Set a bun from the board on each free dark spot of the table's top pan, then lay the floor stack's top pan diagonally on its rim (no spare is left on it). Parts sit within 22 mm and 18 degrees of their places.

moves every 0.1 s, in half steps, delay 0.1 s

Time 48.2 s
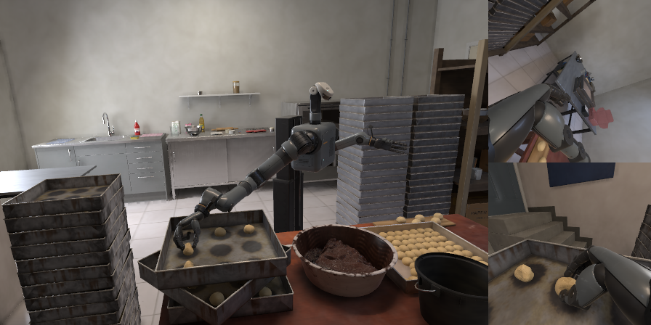C514 R440641504509577437403491476027t517525624i525568625m506569625r487541566e510612616 L726587682543498410416463461096t517513622i529394623m506393625r482393621e620611767

R500496500t500482499i502517499m500517499
R500494500i501509499
R503488499t500496500
R510464499m500501500e491486511
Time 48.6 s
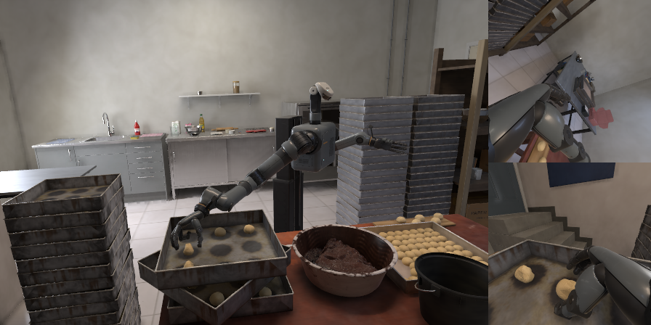C514 R440640504509577437403491476067t517505623i527588625m506589624r487541567e509612616 L726587682543498410416463461096t517513622i529394623m506393625r482393621e620611767

R522438499498498499500
R549426497498494499500
R574428494498492499500
R588432490497490501500
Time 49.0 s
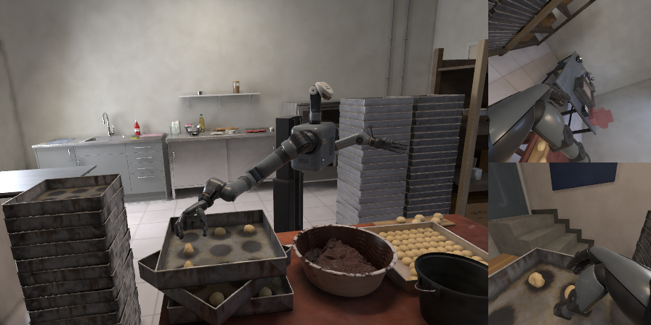C514 R445629504510576436404491474068t517504624i527589625m506589624r487541567e508609619 L726587682543498410416463461096t517513622i529394623m506393625r482393621e620610767

R592440491497490501500
R598452492498490499500
R604464491497488498500e506508513
R607480490497488498500e510512511
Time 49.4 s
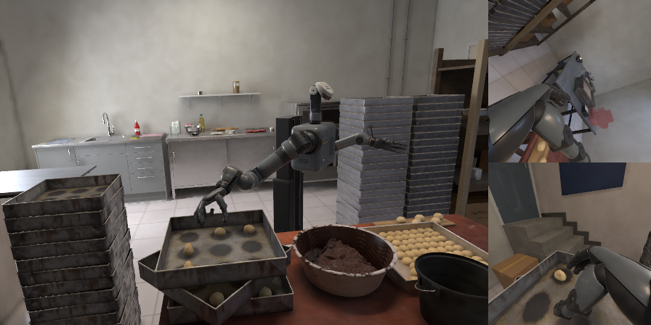C514 R468615502515575435406490467068t517504624i527589625m506589624r487541567e509611623 L726587682543498410416463461096t517513622i529394623m506393625r482393621e620610767

R609490489495488497500
R611500488495488497500
R612504489495486497500
R609506489495486497500e523526500
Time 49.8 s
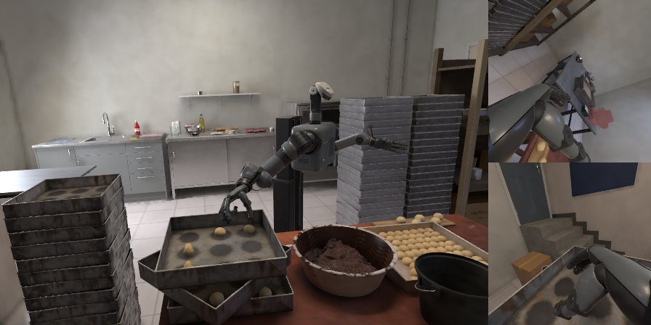C514 R492613499521572434409490460068t517504624i527589625m506589624r487541567e513616625 L726587682543498410416463461096t517513622i529394623m506393625r482393621e620611767

R608506491495488497500e524524498
R608508491495488497500e529526494
R608508491495488497500e529526492
R610508492495486497500e529526492
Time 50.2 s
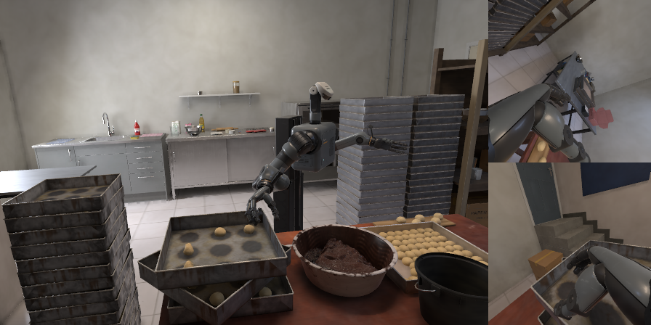C514 R516614498529569433413490452068t517504624i527589625m506589624r487541567e519622624 L726587682543498410416463461096t517513622i529394623m506393625r482393621e620610767

R611508495495486497500e530526490
R610510497497486498500e531524488
R607510497497486498500e532522487
R607510497497486498500e533520488
